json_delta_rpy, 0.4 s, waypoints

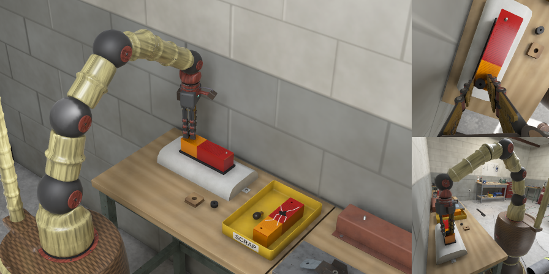R 648 125 135, -1 -1 -100, -86 -50 1, 34. Camera -635 -1319 1460, 56 60 -57, 73 -68 0

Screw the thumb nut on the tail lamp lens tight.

{"arm": {"position": {"x": -0.6, "y": 0.3, "z": 0.2}, "rotation": {"roll": 0.1, "pitch": 0.1, "yaw": 45.1}, "grip": 0.00}}
